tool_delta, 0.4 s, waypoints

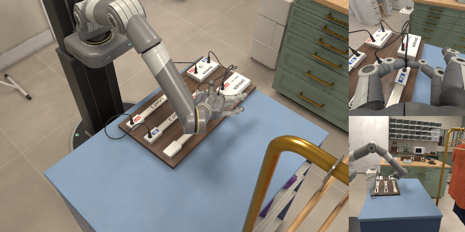R 138 1019 929, 38 46 80, 90 0 -43, 4, tips 0 -16 158, 30 96 176, 0 11 161, -30 96 175. Base. Camera 1988, -3 77 63, 100 3 0

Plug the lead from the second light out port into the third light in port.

R493496510498505502496t500510493i500495503m500483489r500495502 B500500500
